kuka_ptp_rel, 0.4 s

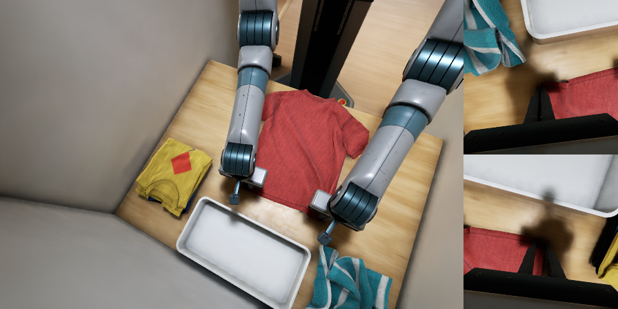R joints 29 -8 -5 60 -5 -90 11, 639 -124 14, 0 0 -100, -5 -100 0, 23. L joints 35 0 -23 53 13 -86 7, 666 131 21, 0 0 -100, -18 -98 0, 3. Torso joints 930. Camera 789 -23 812, -27 -21 -94, -31 94 -12

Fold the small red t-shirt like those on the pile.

R: PTP_REL {A1 0.05, A2 0.00, A3 0.04, A4 -0.07, A5 0.07, A6 -0.02, A7 -0.06}
R: GRIP(12.3)
L: GRIP(0.3)
